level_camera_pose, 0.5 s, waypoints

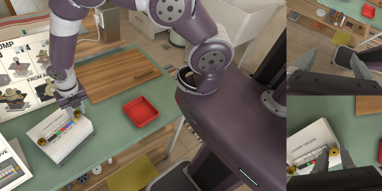R -226 585 417, 0 100 0, 80 0 60, 33. L 197 459 -80, -43 77 47, 68 -6 73, 94. Base. Camera 1489, 4 75 66, 100 -5 0
R443646354500600500580500560033 L549615230457577547568494573094 B500500500

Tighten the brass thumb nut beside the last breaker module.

R443646354499600500580501561001
